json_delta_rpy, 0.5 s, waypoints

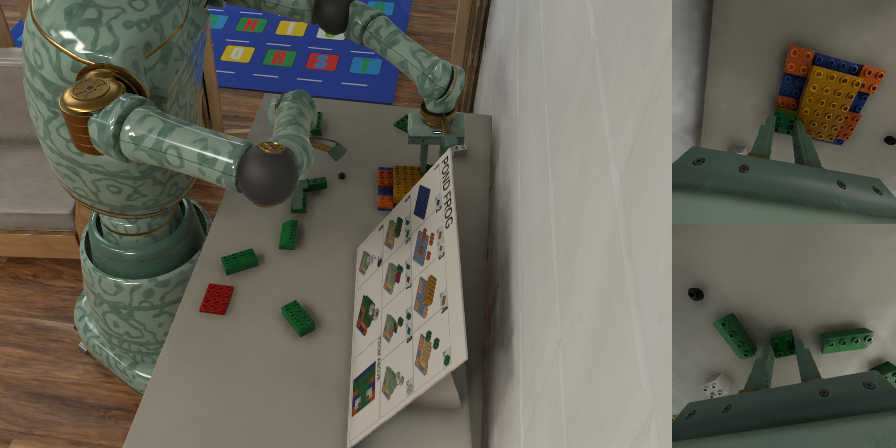R 389 -64 772, 1 0 -100, 17 -99 0, 30. L 651 61 784, 1 0 -100, -99 -11 -1, 25. Base. Camera 633 -1115 1790, -11 69 -71, 99 16 0

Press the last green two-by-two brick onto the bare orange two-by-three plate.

{"right": {"position": {"x": 1.7, "y": 0.1, "z": -0.7}, "rotation": {"roll": 0.0, "pitch": 0.1, "yaw": 0.0}}, "left": {"position": {"x": -0.4, "y": 0.0, "z": -0.7}, "rotation": {"roll": -0.1, "pitch": 0.2, "yaw": 0.0}, "grip": 0.00}, "base": {"forward": 0.1, "left": 0.1, "turn_left": 0.0}}
